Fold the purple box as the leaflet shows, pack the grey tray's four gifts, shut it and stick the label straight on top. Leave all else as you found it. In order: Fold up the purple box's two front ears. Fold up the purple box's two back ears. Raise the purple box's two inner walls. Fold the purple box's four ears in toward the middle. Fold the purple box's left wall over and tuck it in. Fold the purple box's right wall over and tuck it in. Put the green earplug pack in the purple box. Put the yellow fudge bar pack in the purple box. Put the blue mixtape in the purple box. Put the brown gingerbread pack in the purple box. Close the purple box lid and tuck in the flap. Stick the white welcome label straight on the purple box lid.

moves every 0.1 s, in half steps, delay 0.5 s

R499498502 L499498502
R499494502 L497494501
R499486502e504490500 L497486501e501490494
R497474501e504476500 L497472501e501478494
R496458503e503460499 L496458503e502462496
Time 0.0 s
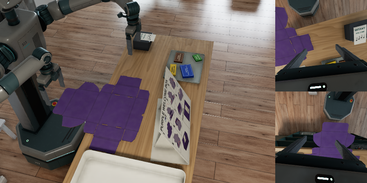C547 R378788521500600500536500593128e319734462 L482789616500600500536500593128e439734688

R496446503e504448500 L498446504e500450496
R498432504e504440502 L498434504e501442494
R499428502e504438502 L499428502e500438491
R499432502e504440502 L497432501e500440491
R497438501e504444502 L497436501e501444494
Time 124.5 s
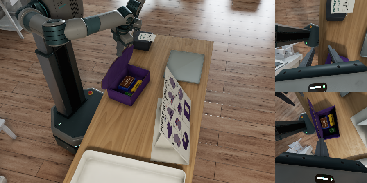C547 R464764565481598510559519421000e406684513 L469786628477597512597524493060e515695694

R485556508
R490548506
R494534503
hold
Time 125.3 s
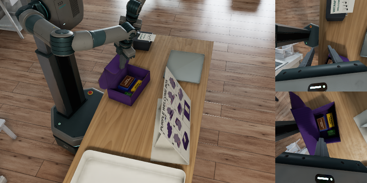C547 R464784565481598510559519421000e409695512 L469786628477597512597524493060e515695694

R460404469e451446481
R421422453501500503500e422456460
R389448440503500504500
R373464432
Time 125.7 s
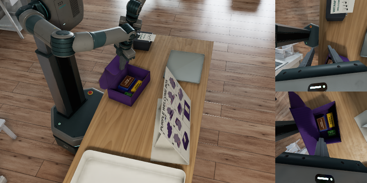C547 R464784565481598510559519421000e409695512 L469786628477597512597524493060e515695694

R367474430503500506500
R367478430
R366480432503500506500e367504451
R373480436
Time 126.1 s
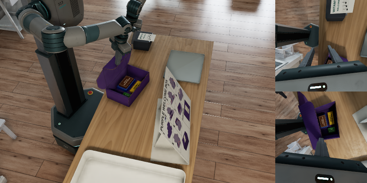C547 R455770559481598510559519421000e397686507 L469786628477597512597524493060e515695695

R406486456502498505500
R445492475
hold
hold
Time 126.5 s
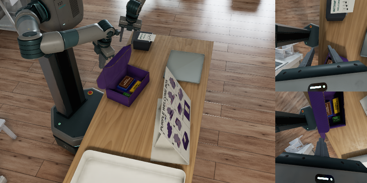C547 R434767548479597512558522422000e376686497 L469786628477597512597524493060e515695694

hold
hold
hold
hold
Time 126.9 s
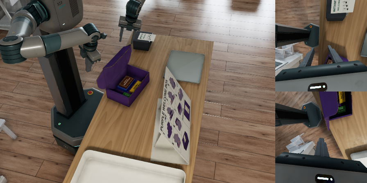C547 R422765542478597513558524422000e363687494 L469786628477597512597524493060e515695694

R498496504 L497496505
hold
hold
hold
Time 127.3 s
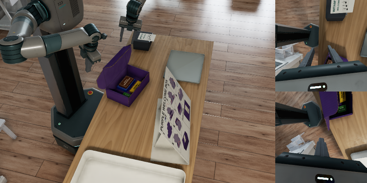C547 R422765542477597512558524422000e363687494 L469786628477597512597524493060e515695694

hold
R493526505500502500540 L498498504501504498500
R490554506500504500540 L498498504500508500500
R486576509500504500540 L498498504500508500500
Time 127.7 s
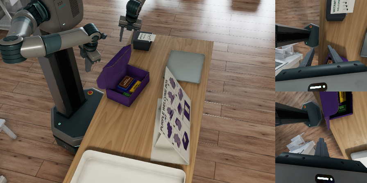C547 R422765542477597512558524422000e363687494 L469786628477597512597524493060e515695695

R485584508500504500520
R485586508500504500500e507540492
R486582509498506499500 L497500501
R495558518 L493500492
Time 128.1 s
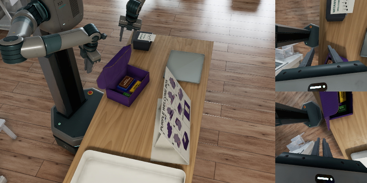C547 R422768542477597513558524422040e364688493 L469786628478597513597524492060e515695694

R506530526 L487498482
R519510536 L481498467
R530502537501500498500 L484498457
R539498525503500499500 L500500454497500501500
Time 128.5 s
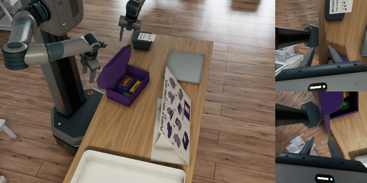C547 R419782543477596513556524420060e365695492 L469786628478597513597524490060e515695694

R544498510504500497500 L516498458
R549498506506500497500 L524498456494498503500e499504481
R554498509508500493500 L522498451491500504500e500510479
R554496518510498494500 L513498446488502505500e500508479
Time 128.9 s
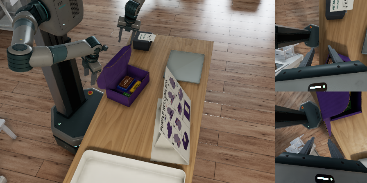C547 R422786548478597513555523420060e370697493 L467786624478597513597524490060e515695689

R549496527511496492500 L502496446e501512478
R528498515 L501498469e502514488
L500498484495502502500e501510494
Le502506501
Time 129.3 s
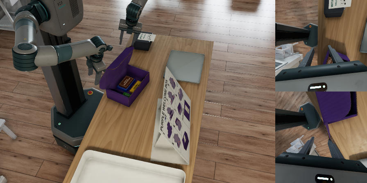C547 R428786546478597513552523418063e374697494 L471786619478596514597524493062e514695686

R500498504
hold
hold
R491498516504506497500 L486498488496504503500
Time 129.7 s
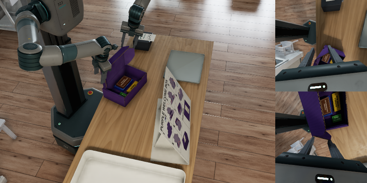C547 R434786549480596517554526420061e378698495 L472786612476596510596525491060e514697683

R485498528506510497500 L476498473493508505500
R493498537510512494500 L471498461490506506500
R510498537510508494500 L475498454490504506500
R524498536510504494500e519504506 L479498455490500506500
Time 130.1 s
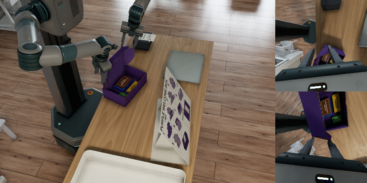C547 R434786549481597518554526420061e378698495 L472786612475597509596525490060e514697683

R534500530507502495500e527506508 L487502457
R547510510e535512510 L512512457
R559522487e539518512 L538522455
R557532474 L549532460497500501500e499528477
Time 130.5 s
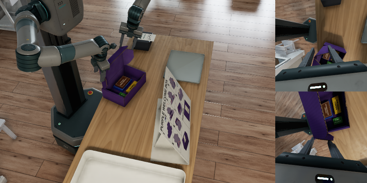C547 R434786554484596522550527418061e376699494 L468786607473596506595527486060e514698680

R548536474 L545534467
R536536479 L535536478
R527536483 L527536483
R521538486 L525538488
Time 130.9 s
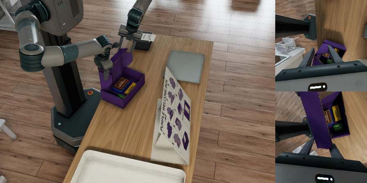C547 R441787556486596525550529418061e380700495 L469787599471596503595529486060e514701675

R519542485 L522540489
R517548486 L522542494
R512552486 L522544498
R509550484 L519544503
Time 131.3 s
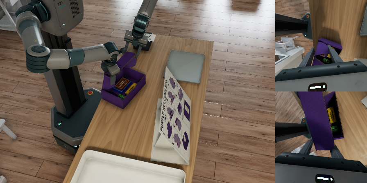C547 R447793551486595526550530419063e385703496 L476793595471596503594530486060e514705672

R501544485 L515540506
R498540487 L511536506e500520496
R496538491 L508534507e500516500
R497532496 L504530505
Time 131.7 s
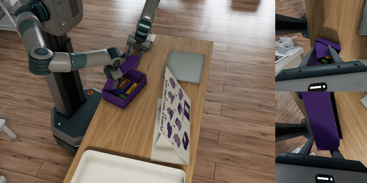C547 R450799549486595528550531419061e387708497 L479799593470595503594530485060e514710671

R499528497 L503526504
R500522500 L504520502
R496510498 L503510504
R483490489 L506490522
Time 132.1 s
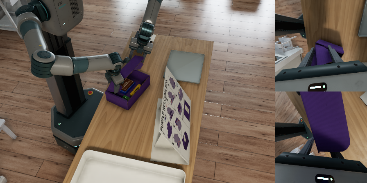C547 R451805547486595527550530419061e387711497 L481805594470595502594530485061e514713672

R466468475 L511470542
R450438462 L516438563
R443418458 L515418569e509448575
R456430467 L512430554
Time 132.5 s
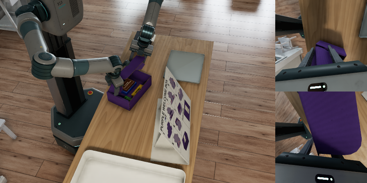C547 R451809546486596526550529419061e387713497 L481808594470595503594530485060e514715671

R473458483 L504458534
hold
hold
hold
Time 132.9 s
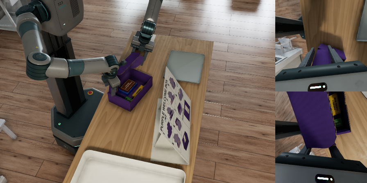C547 R444801541487596525550529419060e378709494 L484801601471596502595529486060e516710680

hold
hold
R497466494493498505500e520474509 L495464488507502495500
R500438487486496509500e528450515 L494438474514504491500
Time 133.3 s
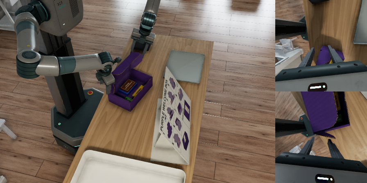C547 R441796539487596526550529419060e374707492 L485796605471596502595529486060e516707685

R518440501e542456518 L487440452511504492500
R529464522496500503500e545482518 L479464443504502497500
R539486537504502497500e538500514 L477486442496500503500
R540496540507504495500 L478496447491498504500
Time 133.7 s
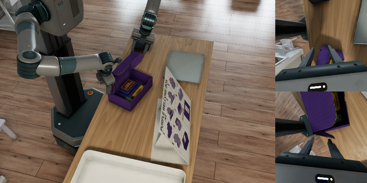C547 R441795539486596525550529418060e374706493 L485795605471596503595529486060e516706684

R536498538507502495500 L482500454490498506500
R534500534507502495500 L483502459491498504500
R536508517 L500508462
R540518497 L518518467
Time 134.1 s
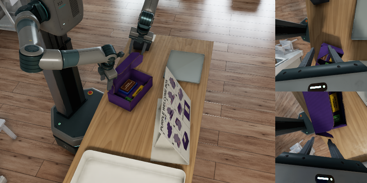C547 R445788540483596521550527418060e380700495 L482788597474596508595527485060e513701673

R538530484 L530530471
R532538483 L530538478e496530473
R525542486 L525542484e497530480
R519542490 L519542490e497530480
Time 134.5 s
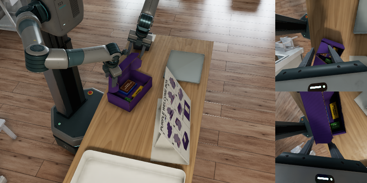C547 R451789545486596525550529418061e384702497 L480788590472596503595529485060e513703669

R514542491 L515544494e498532487
R511542492 L511542497e498532487
R507544492 L510540499e498528487
R504538493 L507536499
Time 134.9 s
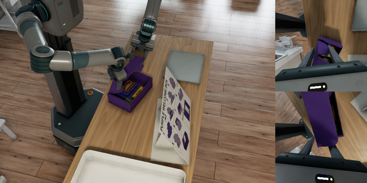C547 R457794542486596526550529418061e389705498 L485794585471596503595529485060e512707665

R500528496 L504524502
hold
L499504502
hold
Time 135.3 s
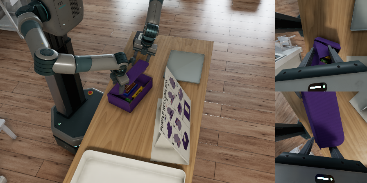C547 R459801540486596526550529418061e391710499 L487801584471596503595529485060e512712664

hold
hold
hold
L501498503
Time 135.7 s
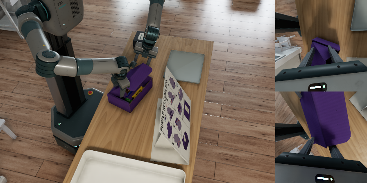C547 R459804540486596526550530419061e391711499 L488804584471596503595529485060e512713664

L504500502
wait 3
R500500491 L504500493
R502502483 L507502488
R503508477 L511508488
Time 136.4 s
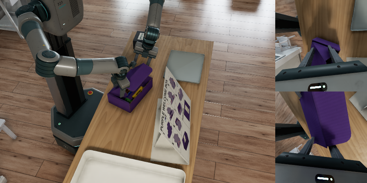C547 R459804540486596526550529419061e391711499 L488804584471596502595529485061e512714664

R505514478 L514516491
R502520483 L514522499
R502522488 L511526501
R501522494 L508524502
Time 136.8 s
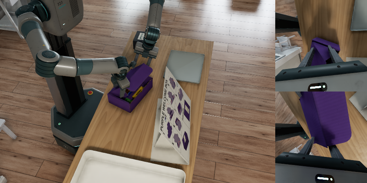C547 R459804539486596526550529418061e391712499 L489804583471596503595529485060e512714663

R502520496 L505522503
hold
R498504499 L502506505
R483488489 L506490523
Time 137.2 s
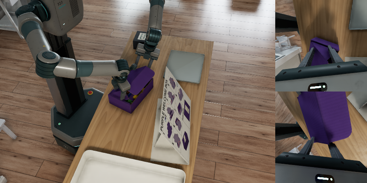C547 R460807535486596526550529418061e391714499 L491806582471596502594529485061e511716662

R466470475 L510472544
R449440463 L515442565
R440418463 L512420575e517446573
R451430473 L507430558e512456554
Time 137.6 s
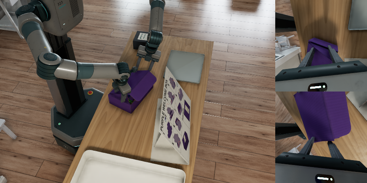C547 R460810534486596526550529418061e392715499 L492809582471596502594529485060e511718661

Le505474525
R488484496 L499484515502500501500
hold
hold
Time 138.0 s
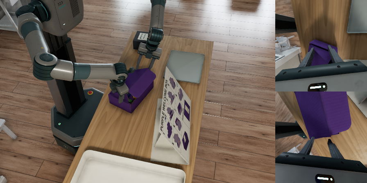C547 R455804530487596526550529418060e383711495 L494805588471596502595529485060e514713670

L499498502
hold
hold
R498496504
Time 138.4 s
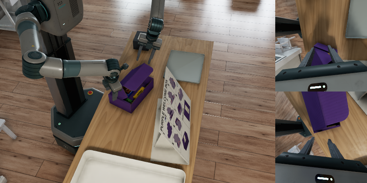C547 R450798528487596525550529418060e379709494 L494797594471596502595529485060e514709674

hold
hold
R500454504500500500512e501474503 L474510506486498501460
R505414507498498499500e502452505 L447520510470496502460
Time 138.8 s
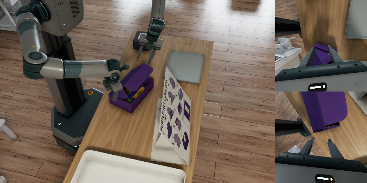C547 R451797527486596525550529418060e379709494 L495797594471596503595529486060e514709674

R527396521494488494500e524442515 L425528516457494504460
R553408537489478492500 L416528516452494504500
R577436551484468487500 L415528515450494505500
R592462557481464485500 L415530511450494505500
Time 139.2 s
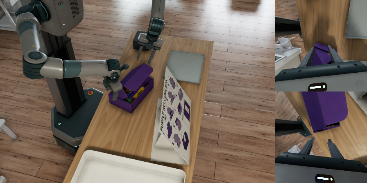C547 R451797527486596526550529418060e379708494 L495798594471596502595529485055e515710675

R598480558480462482500 L412540498451494506500
R600488559480462482500 L408552480456496506500
R599498560480462482500e595488560 L416566454469498503500e491582486
R594512558482462483500e590496560 L430574432e491578441
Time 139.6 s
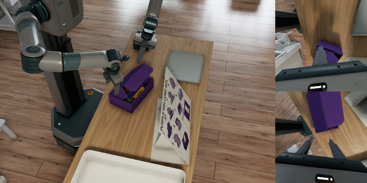C547 R455783531488597521557524421072e384699497 L483802595470594481595526482000e517715691

R568542542487472486500e571514545 L457570420e490564417
R539568525491482491500 L480560423e490548422
R504580518 L494538444497498501500e491530445
R481574519
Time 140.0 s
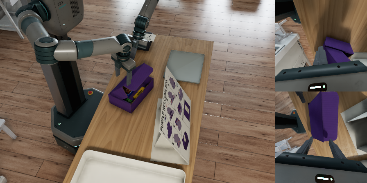C547 R472779540493599508574510433072e399696505 L470810594469585457595524478000e516727699

R471562521502500501500
R469554520503500506500
R475550516508500511500
R482548513510500515497
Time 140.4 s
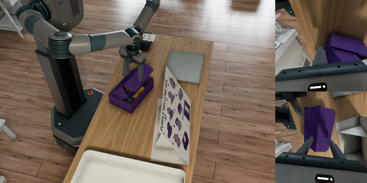C547 R483786546499600500583501445072e408698511 L464821583468582453595523477000e514736687

R486542509511500517500
R490538506513500518500
R494532503512500520500
R496528503512500520500
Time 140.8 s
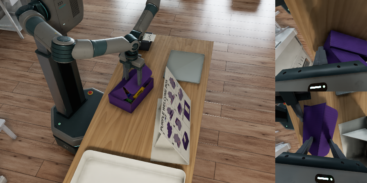C547 R479796549498600501584502445073e409704510 L463822580469582452595523478000e514737686

R500524500510500515500
R504524497507500508503
R504518497503500504500
R501512498
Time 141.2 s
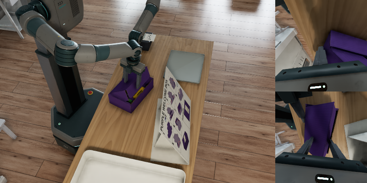C547 R477803550489599507583513446070e412710512 L463822580469582452595523478000e514737686

R497506501500500500497
R497504501
hold
hold
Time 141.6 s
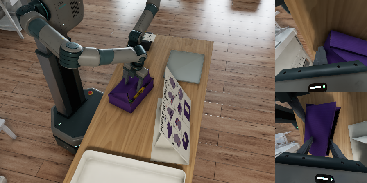C547 R478807549481597512581522447074e415714514 L463822580469582452595523478000e514737686

hold
hold
hold
hold
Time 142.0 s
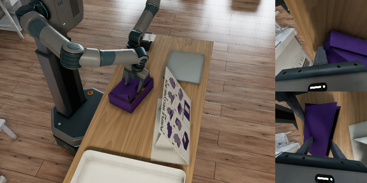C547 R478808549480597513581524447072e415715514 L463822580469582452595523478000e514737686

L496498498
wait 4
R503506495495500493503 L497500501500500500540
R509510491491502486500 L497494505500500500540
R509514491488500480500 L498468529501500498531
R509516491485500478500 L498438554500500500500
R507520492483500473500 L507410575501498503500
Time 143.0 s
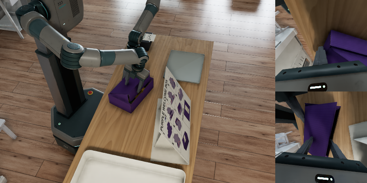C547 R478808549480597513581524447072e415715514 L463822580469582452595523478000e514737686

R505520496480500469500 L520404588502494508500
R502524496480500469500 L540422599502488517500
R501530498482498470500 L554444606505482525500e489468646
R500540500486498475500e489504492 L564466614505478532500e476488653
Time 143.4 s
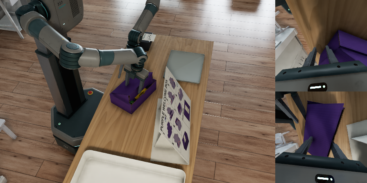C547 R480809548487599509582516445077e413714513 L463820582469582452595523478042e515734690

R501546498 L570476615503474536500e466498652
R502544496 L571482618505474537500
L571484618505474537500
L572484619505474537500
